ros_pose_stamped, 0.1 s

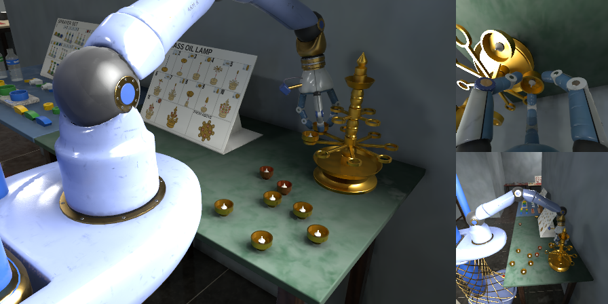R 663 -73 120, 0 -23 -97, 89 45 -11, 38, tips 0 -27 146, 24 13 146, -23 13 146. Base. Camera -232 -447 500, 71 54 -44, 61 -80 0
pose: {position: {x: 0.6625, y: -0.0732, z: 0.1198}, orientation: {x: 0.516, y: 0.849, z: -0.099, w: 0.059}}
gripper: {position: 0.0378}
thumb: {thumb_x: 0.0000, thumb_y: -0.0265, thumb_z: 0.1461}
index: {index_x: 0.0238, index_y: 0.0132, index_z: 0.1463}
middle: {middle_x: -0.0235, middle_y: 0.0132, middle_z: 0.1465}
base: {forward: 0.0000, left: 0.0000, turn_left: 0.000}

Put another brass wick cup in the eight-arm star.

pose: {position: {x: 0.6625, y: -0.0732, z: 0.1185}, orientation: {x: 0.516, y: 0.849, z: -0.099, w: 0.059}}
gripper: {position: 0.0396}
thumb: {thumb_x: 0.0000, thumb_y: -0.0281, thumb_z: 0.1456}
index: {index_x: 0.0248, index_y: 0.0142, index_z: 0.1456}
middle: {middle_x: -0.0237, middle_y: 0.0133, middle_z: 0.1462}
base: {forward: -0.0001, left: 0.0000, turn_left: 0.000}
